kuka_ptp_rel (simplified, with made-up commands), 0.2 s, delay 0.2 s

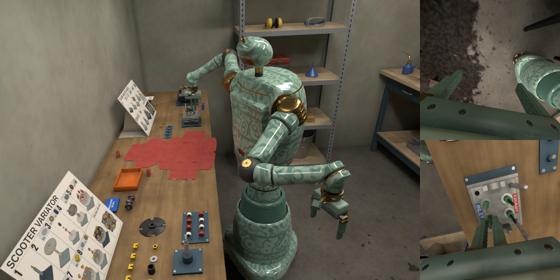R joints 64 125 -93 98 125 -67 -80, 130 -671 98, 2 -1 -100, 92 -39 2, 12. L joints 69 14 95 120 64 132 0, 154 573 83, 0 0 -100, 0 -100 0, 110. Torso joints 348. Base. Camera 830 1114 832, -37 -81 -46, -90 43 -4

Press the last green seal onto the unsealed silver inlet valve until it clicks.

R: PTP_REL {A1 0.35, A2 -0.66, A3 -1.07, A4 -0.71, A5 -0.22, A6 0.82, A7 -0.60}
R: GRIP(0.3)
L: PTP_REL {A1 0.19, A2 -0.18, A3 -0.11, A4 0.39, A5 -0.15, A6 -0.03, A7 -0.16}
